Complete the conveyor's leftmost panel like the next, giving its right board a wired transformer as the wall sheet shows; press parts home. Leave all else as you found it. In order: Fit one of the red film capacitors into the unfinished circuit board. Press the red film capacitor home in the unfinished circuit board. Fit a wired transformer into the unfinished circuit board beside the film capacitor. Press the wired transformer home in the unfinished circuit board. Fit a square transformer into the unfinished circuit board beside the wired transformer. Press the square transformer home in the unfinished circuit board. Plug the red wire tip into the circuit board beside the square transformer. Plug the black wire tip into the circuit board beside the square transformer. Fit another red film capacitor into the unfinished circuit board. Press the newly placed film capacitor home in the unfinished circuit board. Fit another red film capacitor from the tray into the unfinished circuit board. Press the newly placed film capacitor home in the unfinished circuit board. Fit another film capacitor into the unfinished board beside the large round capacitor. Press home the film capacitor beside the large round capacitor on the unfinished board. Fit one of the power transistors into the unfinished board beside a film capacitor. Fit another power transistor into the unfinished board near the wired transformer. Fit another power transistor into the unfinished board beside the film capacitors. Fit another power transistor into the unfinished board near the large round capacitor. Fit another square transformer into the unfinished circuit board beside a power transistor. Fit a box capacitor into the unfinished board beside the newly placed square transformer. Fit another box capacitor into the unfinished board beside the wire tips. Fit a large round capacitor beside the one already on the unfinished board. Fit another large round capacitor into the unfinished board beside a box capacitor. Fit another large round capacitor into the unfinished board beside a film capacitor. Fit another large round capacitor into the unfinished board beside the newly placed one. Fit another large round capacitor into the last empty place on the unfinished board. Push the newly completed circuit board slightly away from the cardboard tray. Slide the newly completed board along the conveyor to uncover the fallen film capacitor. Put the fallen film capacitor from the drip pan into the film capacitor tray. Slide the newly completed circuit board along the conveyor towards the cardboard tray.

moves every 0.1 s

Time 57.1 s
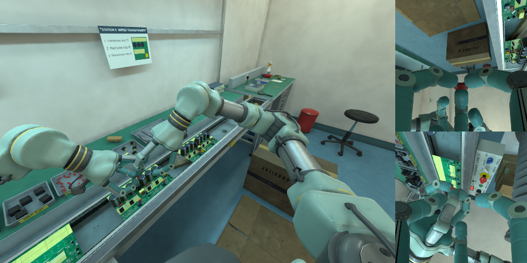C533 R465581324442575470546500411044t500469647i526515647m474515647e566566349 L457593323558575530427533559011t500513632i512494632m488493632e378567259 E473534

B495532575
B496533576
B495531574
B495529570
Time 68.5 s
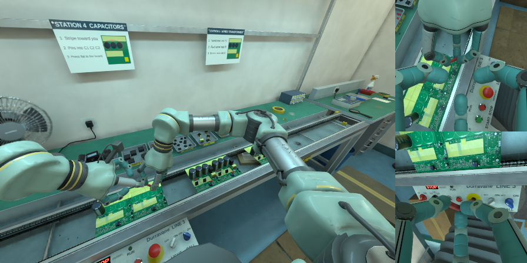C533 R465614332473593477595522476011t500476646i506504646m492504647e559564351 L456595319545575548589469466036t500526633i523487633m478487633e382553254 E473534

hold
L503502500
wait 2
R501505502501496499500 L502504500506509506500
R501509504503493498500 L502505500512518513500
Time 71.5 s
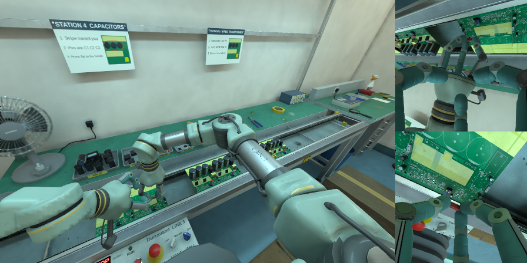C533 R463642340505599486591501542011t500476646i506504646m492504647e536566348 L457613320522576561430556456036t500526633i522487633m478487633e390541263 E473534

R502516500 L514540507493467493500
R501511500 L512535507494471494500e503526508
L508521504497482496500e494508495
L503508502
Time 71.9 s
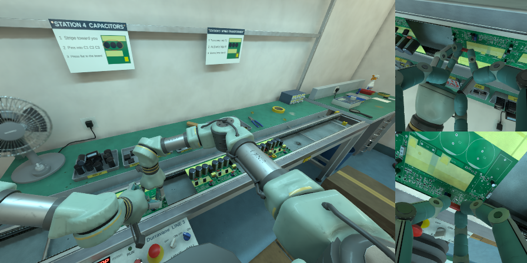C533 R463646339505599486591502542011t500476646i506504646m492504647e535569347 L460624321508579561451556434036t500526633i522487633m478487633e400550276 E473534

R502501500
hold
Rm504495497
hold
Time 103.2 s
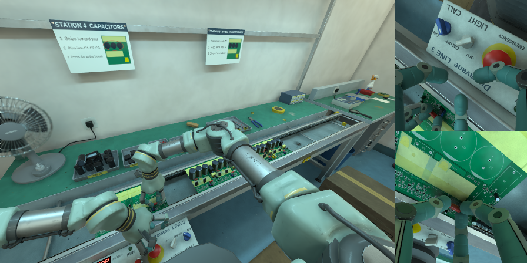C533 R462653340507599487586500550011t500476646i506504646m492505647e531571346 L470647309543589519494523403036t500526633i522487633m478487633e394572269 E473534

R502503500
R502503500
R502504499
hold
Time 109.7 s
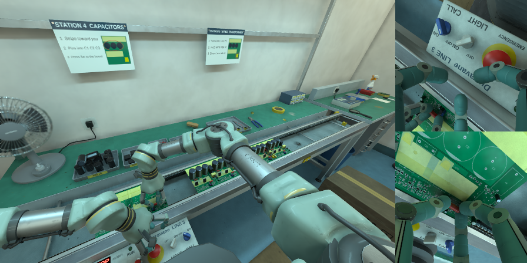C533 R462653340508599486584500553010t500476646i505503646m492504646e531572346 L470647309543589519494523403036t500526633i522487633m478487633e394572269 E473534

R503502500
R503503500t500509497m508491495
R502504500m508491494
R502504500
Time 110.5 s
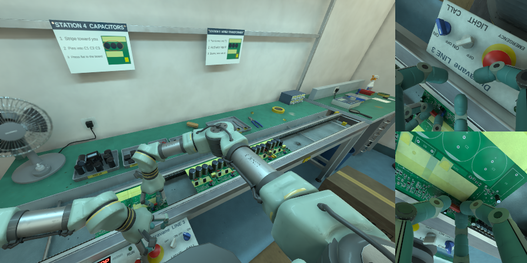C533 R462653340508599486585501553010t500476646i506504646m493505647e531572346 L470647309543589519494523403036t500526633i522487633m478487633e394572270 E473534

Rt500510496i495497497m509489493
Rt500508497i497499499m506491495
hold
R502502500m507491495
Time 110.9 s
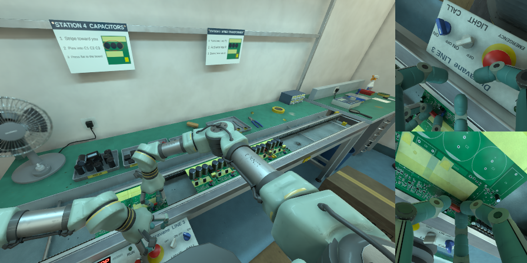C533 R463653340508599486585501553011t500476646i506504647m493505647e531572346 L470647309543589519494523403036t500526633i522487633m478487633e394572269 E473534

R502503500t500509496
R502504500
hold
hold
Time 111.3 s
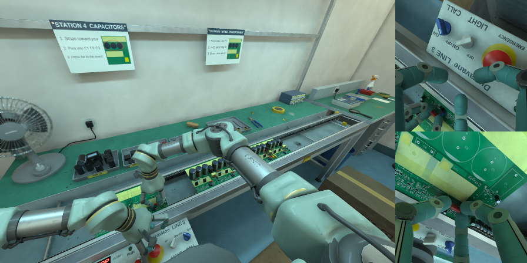C533 R462653340508599486585501553010t500477646i506504646m492505647e531572346 L470647309543589519494523403036t500526633i522487633m478487633e394572270 E473534

R503500499t500510497i495497497m509489493
R503499500501499500500t500511496i493496496m511488492
Rt500510496i495497496m509489492
Rt500508497i497498498m507491494
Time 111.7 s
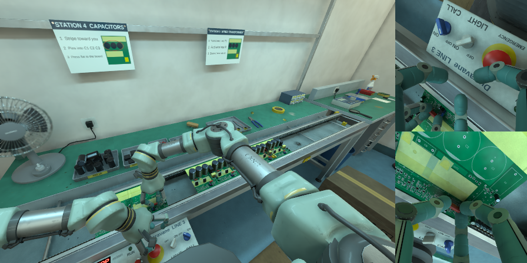C533 R463653340508599487584500554010t500476646i506504646m492505647e531572346 L470647309543589519494523403036t500526633i522487633m478487633e394572269 E473534

R502502500
hold
R502503500
R502503500
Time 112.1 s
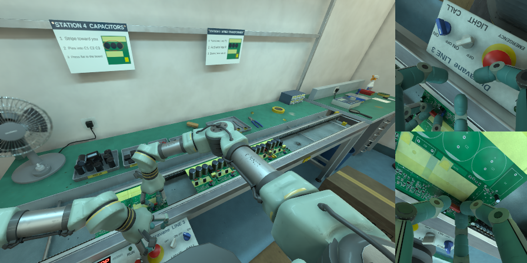C533 R463653340508599487584500554010t500476646i506504646m493505647e531572346 L470647309543589519494523403036t500526633i522487633m478487633e394572270 E473534

hold
hold
R502500500
R502499500
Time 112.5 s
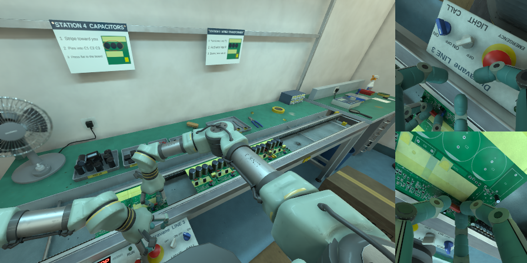C533 R463653340508599487584500554010t500476646i506504646m492505647e531572346 L470647309543589519494523403036t500526633i522487633m478487633e394572270 E473534

hold
hold
R502502500
hold
R502503500
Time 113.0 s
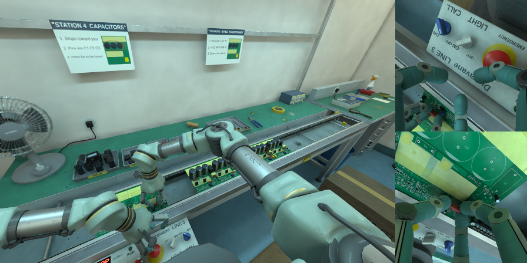C533 R463653340508599487584500554010t500476646i506504646m492505647e531572346 L470647309543589519494523403036t500526633i522487633m478487633e394572270 E473534

R502504499
hold
hold
Rt500510496i496498498m509490494
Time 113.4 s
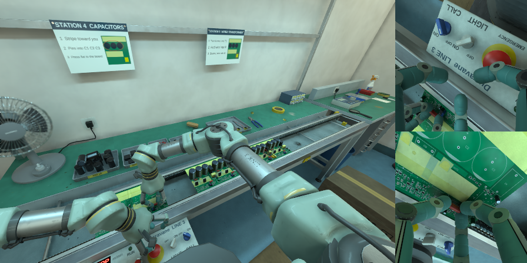C533 R462653340508599487584500554010t500476646i506504646m492505647e531572346 L470647309543589519494523403036t500526633i522487633m478487633e394572270 E473534

R502502500500499500500i494497497m510489493
Rt500512495i493496496m511488492
Rt500511495m510488492
hold
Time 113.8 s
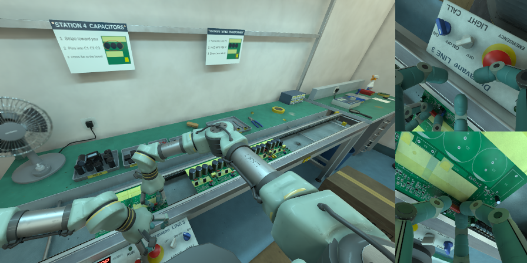C533 R462653340508599487584500555010t500477646i505504646m493505647e531572346 L470647309543589519494523403036t500526633i522487633m478487633e394572270 E473534

R503500500
R502498500500499501500t500507497i498499499m507491495
R502499500
hold
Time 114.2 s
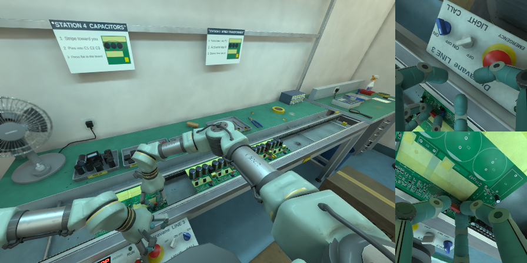C533 R462653340508599487583501555011t500476646i506504646m492505647e531572346 L470647309543589519494523403036t500526633i522487633m478487633e394572269 E473534

R502502500t500509497m508490494
R502503500
hold
R502503500
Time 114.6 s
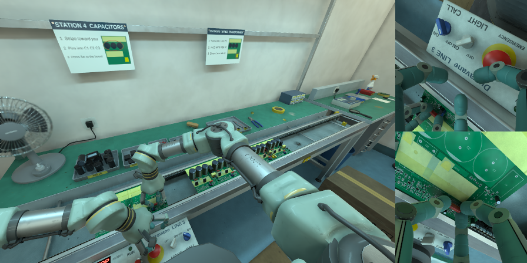C533 R462653340508599487583501555011t500476646i506504646m493505647e531572346 L470647309543589519494523403036t500526633i522487633m478487633e394572270 E473534

R502503500
hold
Ri496498498
Rt500510496i495497497m509489493
Rt500511495i493496496m510488492
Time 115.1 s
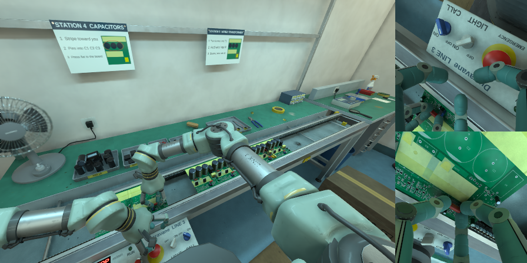C533 R462653340508599487583501555010t500476646i506504646m493505647e531572346 L470647309543589519494523403036t500526633i522487633m478487633e394572270 E473534

R503502500
R503500500t500511496
R503498500
R503498500501501500500t500509497i495498498m508489494
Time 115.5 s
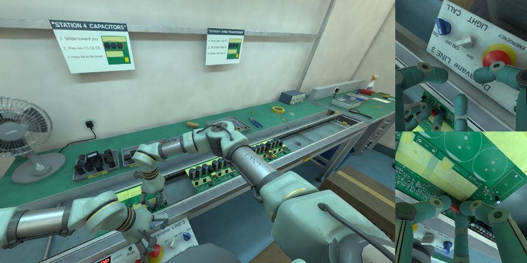C533 R463653340508599487583501555010t500476646i506503646m492505647e531572346 L470647309543589519494523403036t500526633i522487633m478487633e394572270 E473534

R502500500t500508497i497499499m507491495
R502502500
R502503500m508490494
R502503500t500509497
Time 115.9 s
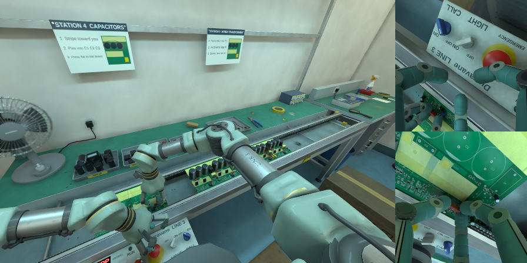C533 R463653340508599488584500555011t500476646i506504646m492505647e531572346 L470647309543589519494523403036t500526633i522487633m478487633e394572270 E473534

R502503500
R502503500
hold
hold
R502500500t500510496i495497497m510489492
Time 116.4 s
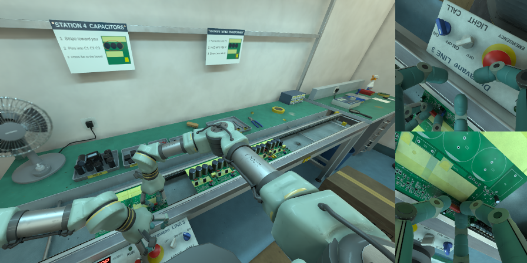C533 R463653340508599488584500555010t500476646i506504646m492505647e531572346 L470647309543589519494523403036t500526633i522487633m478487633e394572270 E473534

R502499500499499500500t500511495i494497496m511489491
Rt500510496i495498497m510489492
Rt500508497i497499499m507491495
hold
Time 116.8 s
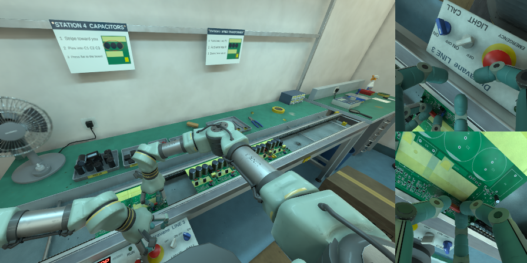C533 R463653340508599487583501555010t500476646i506504646m493505647e531572346 L470647309543589519494523403036t500526633i522487633m478487633e394572269 E473534

R502502500
R502503500t500509497m508490494
R502504499
hold
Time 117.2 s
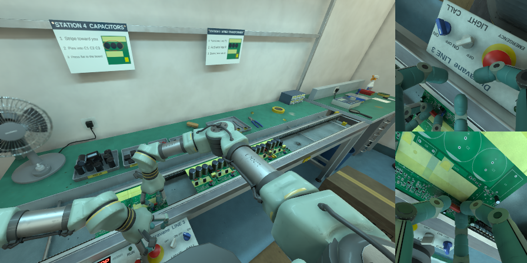C533 R462653340508599487583501555011t500476646i506504646m492505647e531572346 L470647309543589519494523403036t500526633i522487633m478487633e394572270 E473534

hold
R502500500t500510496i495497497m510489493
R502499500t500511495i493496496m511488492
Rt500510496i495497497m510489493
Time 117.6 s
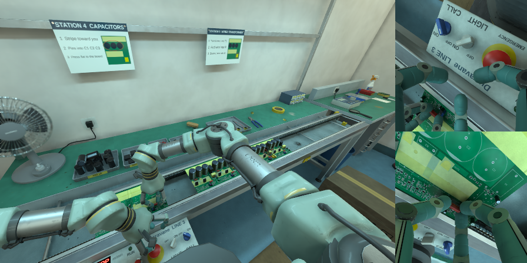C533 R462653340508599487583501555010t500476646i506503646m493505647e531572346 L470647309543589519494523403036t500526633i522487633m478487633e394572270 E473534

Rt500508497i497499498m507491494
R502502500
hold
R502503500m508490494
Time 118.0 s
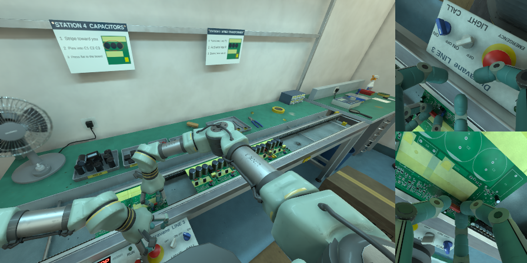C533 R462653340508599487583501555011t500476646i506504646m493505647e531572346 L470647309543589519494523403036t500526633i522487633m478487633e394572270 E473534

R502503500
R502503500
hold
hold
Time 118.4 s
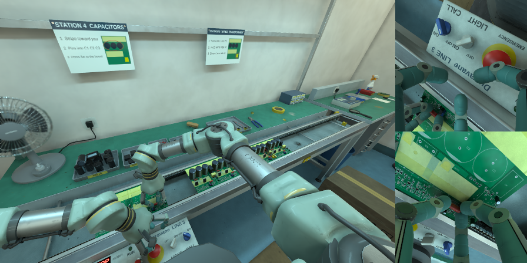C533 R462653340508599487583501555010t500476646i506504646m492505647e531572346 L470647309543589519494523403036t500526633i522487633m478487633e394572270 E473534

R502500500
R502499500501500501500
hold
hold
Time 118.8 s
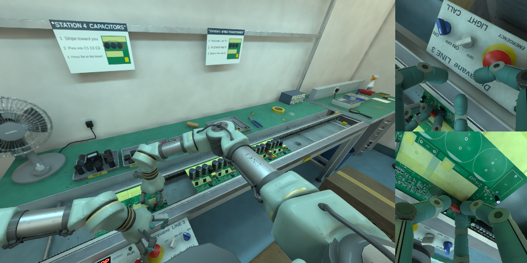C533 R462653340507599488583501555011t500476646i506504646m493505647e532572346 L470647309543589519494523403036t500526633i522487633m478487633e394572269 E473534

R502502500
hold
R502503500
R503503500
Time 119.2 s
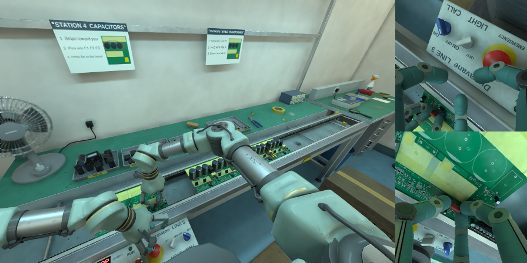C533 R462653340507599488583501555011t500476646i506504646m493505647e532572346 L470647309543589519494523403036t500526633i522487633m478487633e394572270 E473534

R503503500
hold
hold
R502500500
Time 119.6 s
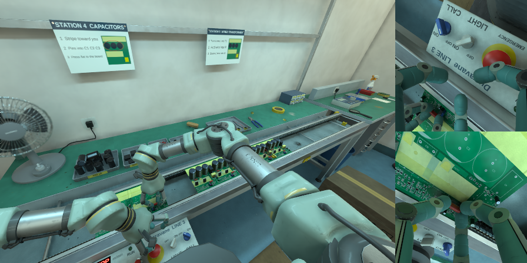C533 R462653340507599488583501555010t500476646i506504646m493505647e532572346 L470647309543589519494523403036t500526633i522487633m478487633e394572270 E473534

R503499500t500509496i496498498
Ri497499498
hold
R501502500
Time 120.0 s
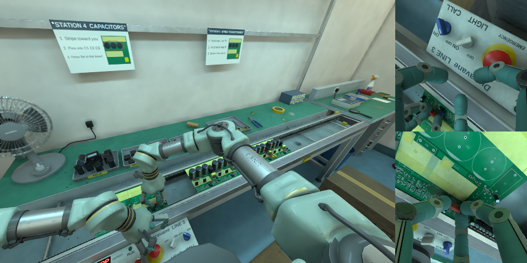C533 R463653340507599488583501555011t500476646i506504646m493505647e532572346 L470647309543589519494523403036t500526633i522487633m478487633e394572269 E473534

hold
R502503500
R502503500
R503503500
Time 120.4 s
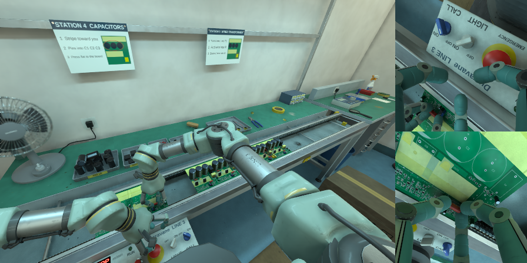C533 R462653340507599488583501555010t500477646i506504646m493505647e532572346 L470647309543589519494523403036t500526633i522487633m478487633e394572270 E473534

hold
hold
R502499500
R502495500
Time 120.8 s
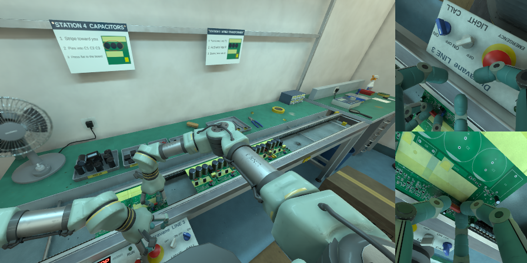C533 R463653340507599488583501555010t500476646i506504646m493505647e532572346 L470647309543589519494523403036t500526633i522487633m478487633e394572270 E473534

R502495500
hold
hold
hold
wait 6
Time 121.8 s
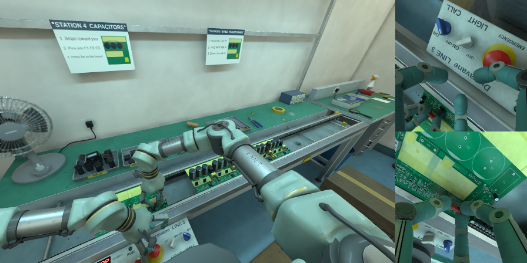C533 R463652340507599488583501555010t500476646i506504646m493505647e532571346 L470647309543589519494523403036t500526633i522487633m478487633e394572270 E473534

R502503499502501501500
R502505497505502503500
R503506497
hold
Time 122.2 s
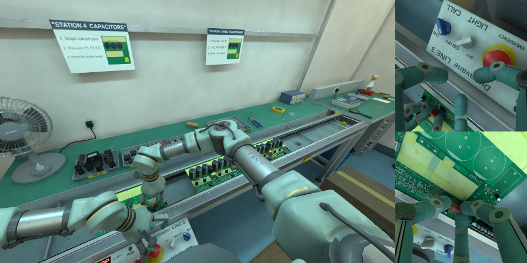C533 R462653339504600492584501554010t500477646i506504646m493505647e533571346 L470647309543589519494523403036t500526633i522487633m478487633e394572270 E473534

R502504500
hold
hold
R502502499
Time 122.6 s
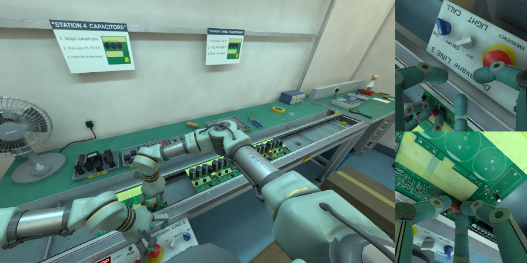C533 R462653339504600492584501554010t500477646i506504646m493505647e533572346 L470647309543589519494523403036t500526633i522487633m478487633e394572270 E473534

hold
hold
R502500500501500500500t500508497i496498499
R503499499501500501500t500509497i495498498m509489493
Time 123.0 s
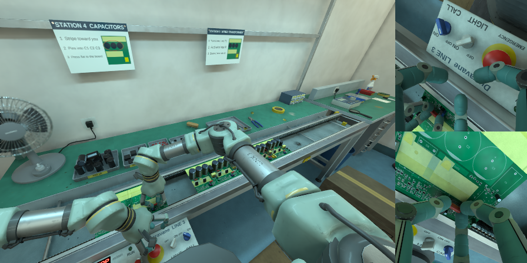C533 R462653339504600493584500554010t500476646i506504646m493505647e533572346 L470647309543589519494523403036t500526633i522487633m478487633e394572269 E473534

Rt500508497i496498499m508490494
hold
R502502500i496498498
Rt500510497i494497497m509489493
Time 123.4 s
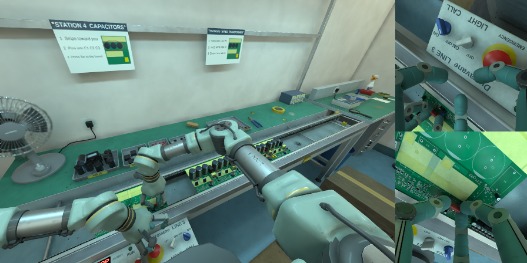C533 R463653339503600493584501554011t500476646i506504646m493505647e534571347 L470647309543589519494523403036t500526633i522487633m478487633e394572269 E473534

R502503500t500509497i496498498m508490494
R502503500t500508497i496499498
Rm507490494
Rm508490494
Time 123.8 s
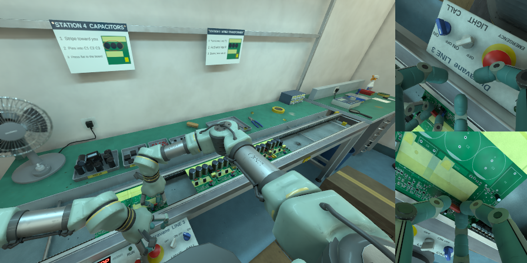C533 R462653339503600493584501554010t500476646i506504646m492505647e534572347 L470647309543589519494523403036t500526633i522487633m478487633e394572270 E473534

Rt500510496i494498497m509489493
Rt500511496i493497496m510488492
Ri492496496
hold
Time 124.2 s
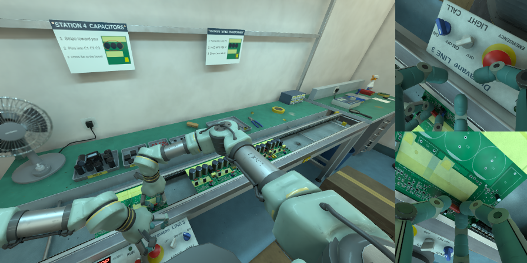C533 R462653339503600493584501554010t500476646i505503646m492505647e534572347 L470647309543589519494523403036t500526633i522487633m478487633e394572270 E473534

R502501499501500500500i493497496
R502499499
R502499499501500501500
R502500499t500508497i497499499m507491495
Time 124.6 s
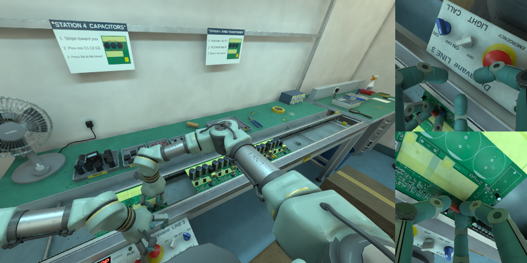C533 R462653339503600494584501554010t500476646i505503646m492505647e534571347 L470647309543589519494523403036t500526633i522487633m478487633e394572269 E473534

R502502500i497499498m508490494
R502503500m507491495
R502503500t500509496i495498497m509489492
R502503499t500508497i497499499m508490494
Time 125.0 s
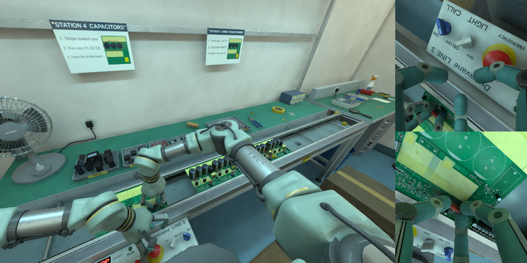C533 R462653339502600494584501554010t500476646i506504646m492505647e534571347 L470647309543589519494523403036t500526633i522487633m478487633e394572269 E473534

R502503500
Ri496499498
Rt500509496i495498497m509489493
Rt500510496i493497496m510489492
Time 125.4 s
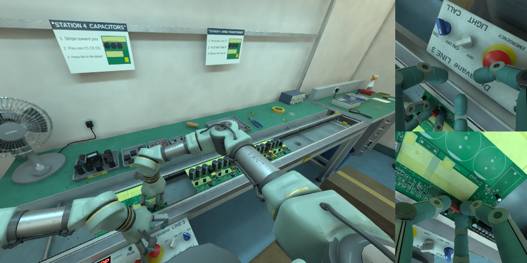C533 R462653339502600494584501554010t500476646i506504646m492505647e534572347 L470647309543589519494523403036t500526633i522487633m478487633e394572270 E473534

Rt500511496m511488492
hold
R502501500501500500500
R502499500501499500500
hold
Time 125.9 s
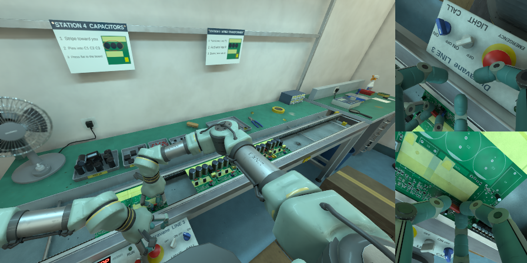C533 R462653339502600495584501554010t500477646i505503646m492505647e534571347 L470647309543589519494523403036t500526633i522487633m478487633e394572270 E473534

R502500500t500508497i497499499m507491494
R502502500
hold
R502503500m508490494
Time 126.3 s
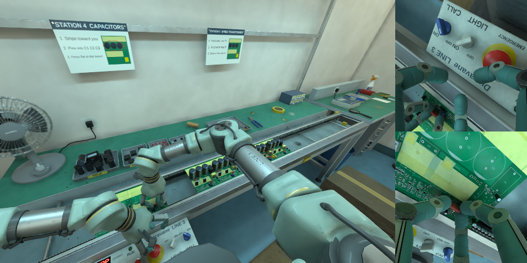C533 R462653339502600495584501554011t500476646i506504646m492505647e534571347 L470647309543589519494523403036t500526633i522487633m478487633e394572269 E473534

R502503500
hold
R502503500
Rt500510496i494498497m509489493
Rt500511496i493497496m510488492
Ri493496496
